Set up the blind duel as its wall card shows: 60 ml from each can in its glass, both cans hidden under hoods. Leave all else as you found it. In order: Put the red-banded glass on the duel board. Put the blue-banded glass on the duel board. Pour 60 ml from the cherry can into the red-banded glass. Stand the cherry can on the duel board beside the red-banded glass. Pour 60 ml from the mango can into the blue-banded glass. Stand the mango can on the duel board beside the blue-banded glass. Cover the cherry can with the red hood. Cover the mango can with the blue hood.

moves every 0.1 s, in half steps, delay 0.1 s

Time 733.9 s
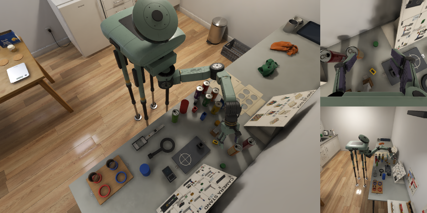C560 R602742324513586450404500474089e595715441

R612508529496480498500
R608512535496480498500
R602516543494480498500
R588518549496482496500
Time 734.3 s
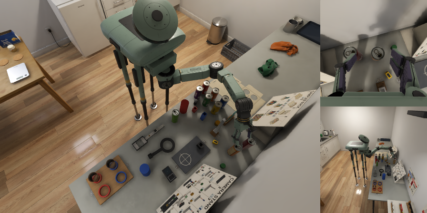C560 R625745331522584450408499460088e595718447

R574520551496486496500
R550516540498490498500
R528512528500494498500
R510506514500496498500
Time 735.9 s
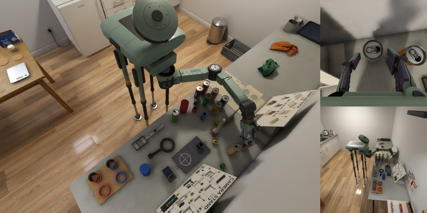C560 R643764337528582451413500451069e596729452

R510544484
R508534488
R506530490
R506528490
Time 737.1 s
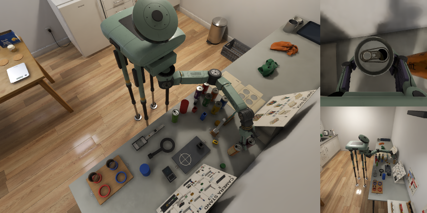C560 R646777332528582450413500451070e596736447

hold
hold
hold
hold
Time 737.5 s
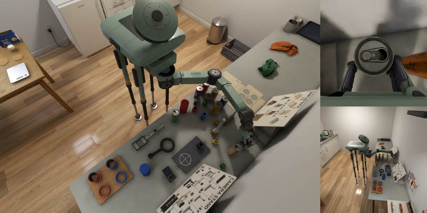C560 R646777332528582450413500451052e596736447

hold
R500500500500500500495
hold
hold
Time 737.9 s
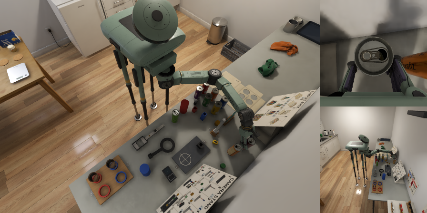C560 R646777332528582450413500451052e596736447

hold
hold
R500486500
R500470500
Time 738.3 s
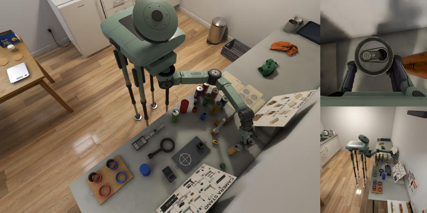C560 R646777332528582450413500451052e596736447

R500450500
R500442500
R500452500
R500468500
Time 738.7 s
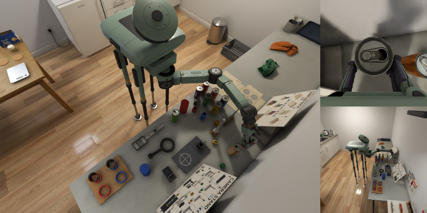C560 R646767333528582450413500451052e596732446

R500484500
R500494500
hold
hold
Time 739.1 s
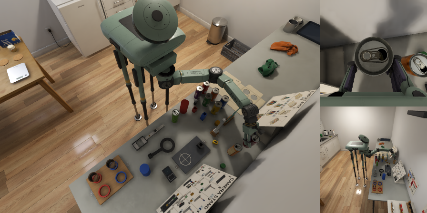C560 R646764333528582450413500451052e596729446

R496484506500500498500
R492462514
R484436522500502498500
R474420524500504498500
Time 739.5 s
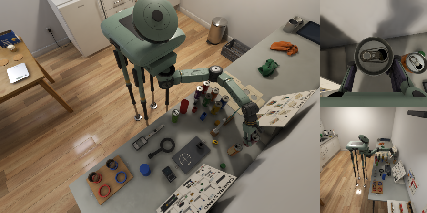C560 R645759334529582450413501451052e596728447

R460410524502506498500
R444410520502506498500
R428418511504508496500
R416430503504512494500
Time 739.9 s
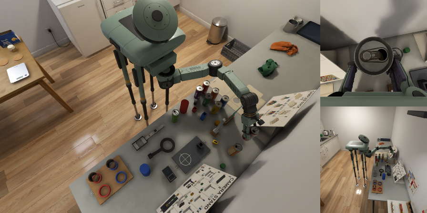C560 R634739339529582450411504455052e594716453

R404444491504514494500
R398460483504514494500
R392476475504514494500
R392486471504514492500e496476476
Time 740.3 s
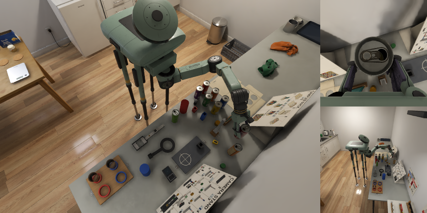C560 R616731336528582450408509463052e593710453

R390492469504516492500e498480468
R390496467504516492500
R394498467504516492500
R392500465504516492500
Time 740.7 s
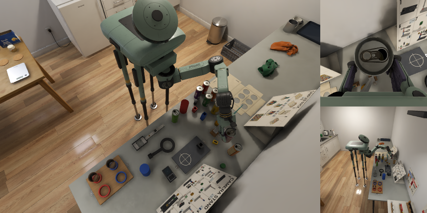C560 R593729330528582449405515473052e592705447

R392498465504516492500
R390498465502516492500e491478440
R392498467502516492500e495502426
R394498467502514492500e493504422
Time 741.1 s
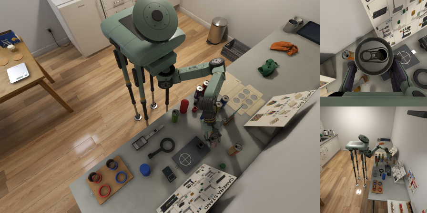C560 R571729322527581448404522484052e591699436

R394498465502514492500e483490420
R390496465502516492500e481500412
R390498467502516492500e475502408
R392500467500516492500e467494412
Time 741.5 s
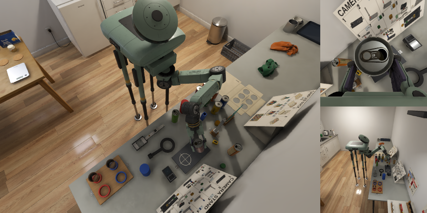C560 R546729314526581447404529497052e587699414

R392498467500516490500e463504406
R390496467500516492500e455502406
R390498465500516492500e447490414
R394498465500514490500
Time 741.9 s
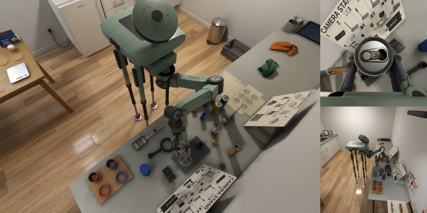C560 R523728307525579444407535507052e577698395

R392498467500514490500e437496419
R392498467498516492500e433512415
R392502467498516492500e429508423
R394504467498516492500e425494435
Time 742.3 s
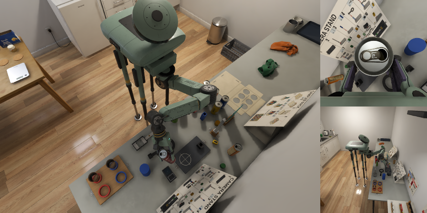C560 R503728300525578442410540516052e567698382

R394508469498516492500e421492443
R392512469498516492500
R396518469498516492500
R392522469498516492500
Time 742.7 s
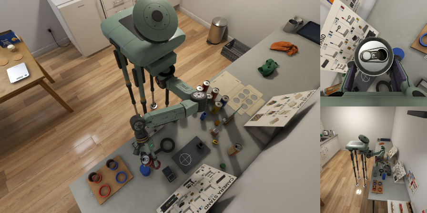C560 R479731293523576439416547526052e546696367

R394528471496516490500
R396530473496514492500
R398534473498514492500
R398538473498514492500
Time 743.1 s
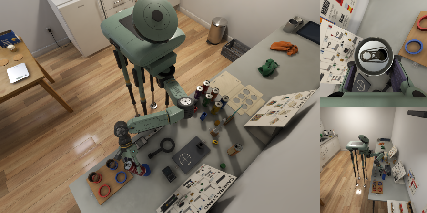C560 R459737287522573436421552533052e532698360

R402544475496516494500
R402548475496516494500
R404550475496514492500
R402552475496514492500
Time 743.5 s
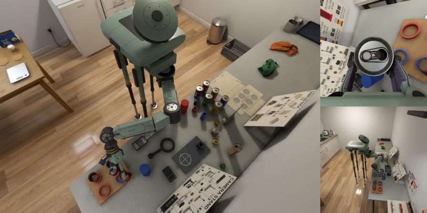C560 R438746281519571432428557540052e514702355

R404552477496514494500
R406550477496514494500
R416546479496512494500
R428540481496512496500
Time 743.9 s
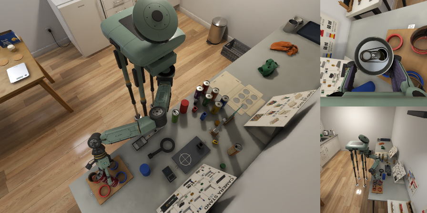C560 R418757276517569429435562545052e494710353

R448528486496510498500
R466518490498506498500
R486508494
hold
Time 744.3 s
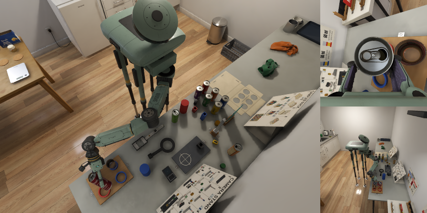C560 R408762274514567427439564547052e483715354

hold
hold
R500500500
hold
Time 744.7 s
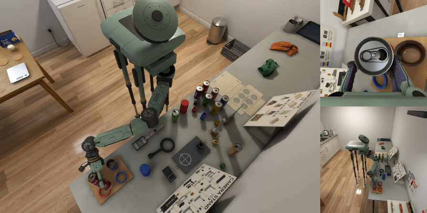C560 R408762274514567427439564547052e482716354

hold
R498496502496500492500
R494492504490500484500
R490488506486500476500
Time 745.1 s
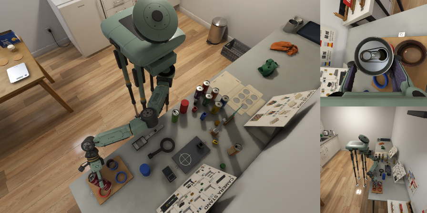C560 R407762274518564425443568545052e480716355

R490484506484500470500
R492486504482500468500
R494492504480500468500
R498498502482500470500
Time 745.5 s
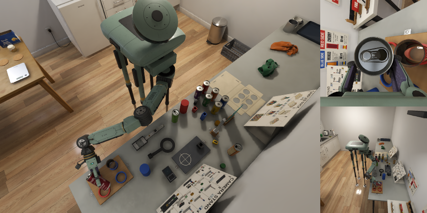C560 R406759275529551419457583537052e472716358

R500498500482500470500
R500496498482500468500
R500494500482500468500
R498490502482500470500
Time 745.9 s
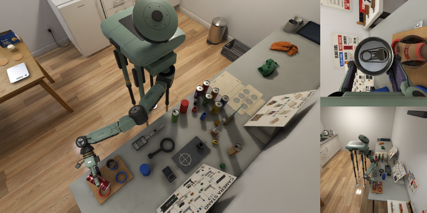C560 R406759274539531413480595525052e463719361

R498488502482500470500
R496490502488500480500
R500494502494500490500
R500496502498500496500
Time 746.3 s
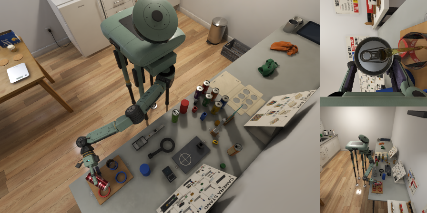C560 R405757275543517411495598516052e459721363

R500498500498500496500
R498498500498500496500
R500498500498500496500
R500498500498500498500
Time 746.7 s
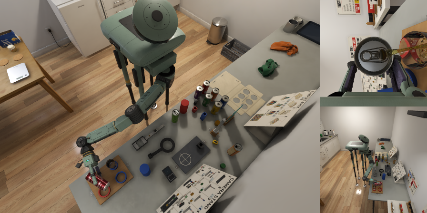C560 R405757275543515411498599515052e458722364

R500498500498500498500
R498498500498500496500
R500498500498500496500
R500498502498500496500
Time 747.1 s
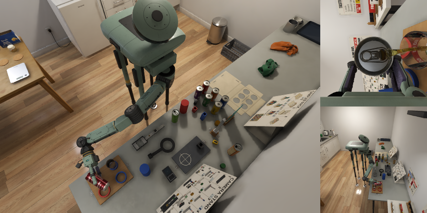C560 R405756275544513411500599514052e458722364

R500498502498500496500
R498498500498500496500
R498498500498500496500
R498498500498500496500
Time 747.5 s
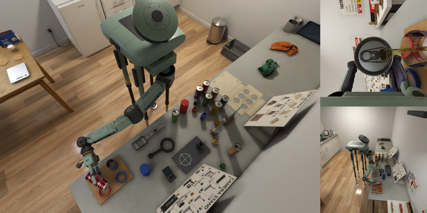C560 R405756275544510411503599512052e457722364

hold
R500498500498500498500
R500498500496500496500
hold
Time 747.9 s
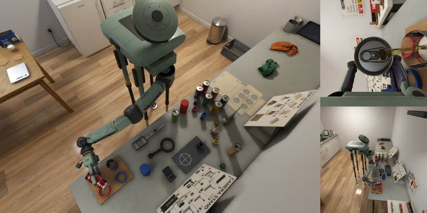C560 R405755275544507411505599511052e456723365

hold
R502504500506500512500
R504510498516500526500
R506514498520500534500
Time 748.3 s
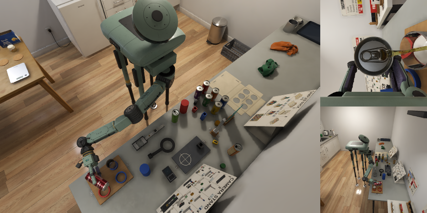C560 R405757275543515411497599515052e458722364

R504514498520500534500
R502512498520500536500
R502508498520500536500
R500502500518500530500
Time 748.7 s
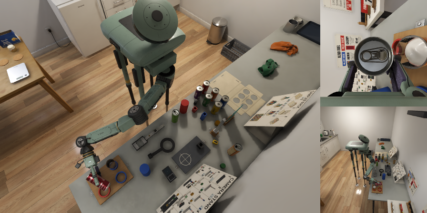C560 R406759275538535414475593527052e463719361

R498500500516500526500
R498498502512500520500
R500498500508500514500
R500498500504500508500
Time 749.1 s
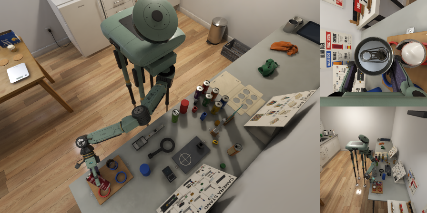C560 R405759275530549418459584536052e469716359

hold
hold
hold
hold
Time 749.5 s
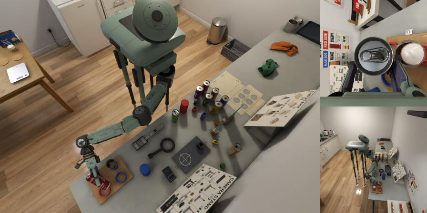C560 R406759275529551419457583537052e471716358

R500502498502500504500
R502504496506502510500
R504506490512502518500
R504508486514502524500
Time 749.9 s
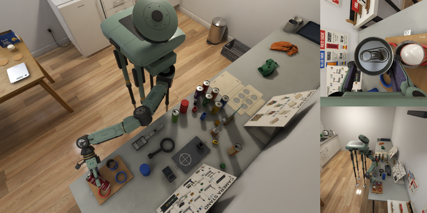C560 R406760274525556421452578540052e474716357

R502510486516504528500
R502510486518504530500
R504508484520504532500
R504508484520504532500
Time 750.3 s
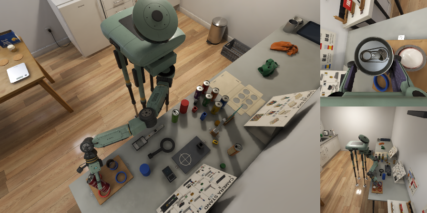C560 R406762271512568427440563549052e480716355

R504510486520504532500
R504510486520504532500
R504508484520502532500
R504508484520502532500
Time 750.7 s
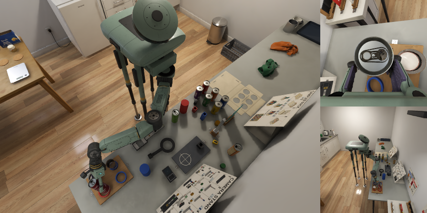C560 R407764267491579439428537559052e490720352

R502508486520504532500
R504508486520504530500
R504506486518504528500
R502506488516502524500
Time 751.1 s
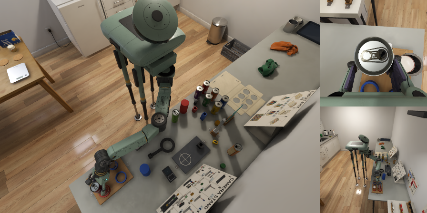C560 R408765265473582450424514564052e495724350

R502504490512502518500
R502502494506502510500
R500500498502500504500
hold
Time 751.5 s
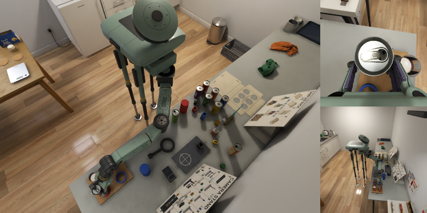C560 R408766263463582456424501565052e498727350

hold
hold
hold
R500508500
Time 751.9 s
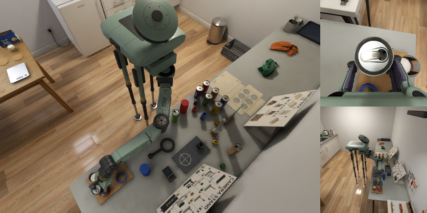C560 R408766263463582456424501565052e497727350

R500518500
R500524500
R500522500
R500520500
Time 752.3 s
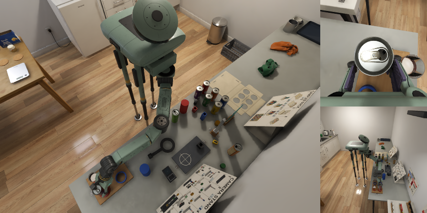C560 R408770263463582456424501565052e498729350

R500518500
hold
hold
hold
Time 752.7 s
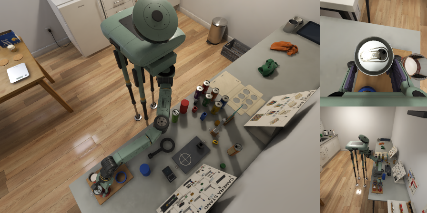C560 R408773263463582456424501565052e498730350

R500500500500500500520
hold
hold
hold
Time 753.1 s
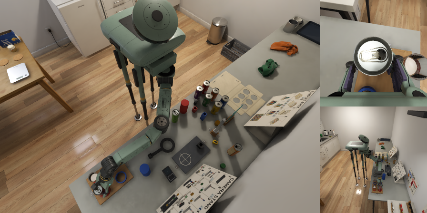C560 R408773263463582456424501565064e498730350

hold
hold
hold
hold
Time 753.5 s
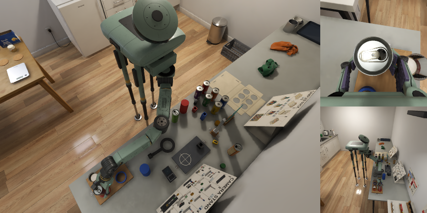C560 R408773263463582456424501565072e498731350

R506484506
R512464512502500502500
R522442518
R532432524
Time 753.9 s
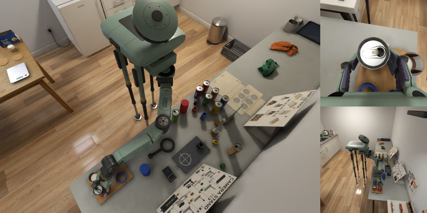C560 R411766265463582456424500565072e502727350

R552440532
R576456539502500498500
R594474541e602496509
R600482541502502498500
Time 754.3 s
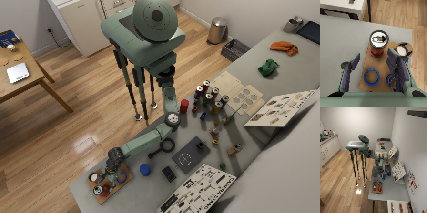C560 R424756273463582457424500565072e519723351

R608488543504500498500
R608488543504500498500
R608490541504500498500
R606490539
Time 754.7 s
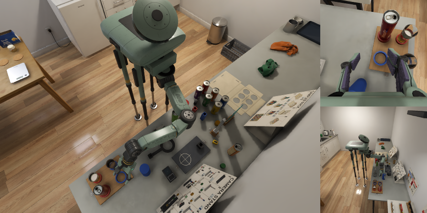C560 R444753281464583457424500565072e537723355

R610492537504500498500
R610492537504500496516
R610494533
R608494533504502498500
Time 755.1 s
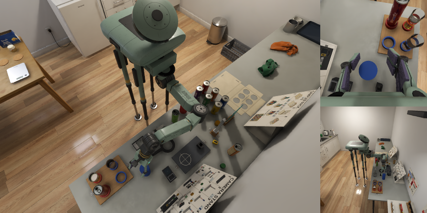C560 R466751289465584458424500565074e556724365

R612496531
R610496529504500498500e565520559
R610498527
R612498525504500498500
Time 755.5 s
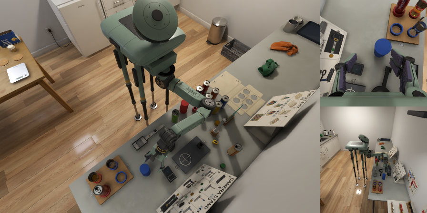C560 R489750296466585460424500565088e571726377

R612500525
R614500523504500498500
R614500523
R612498523502500496500
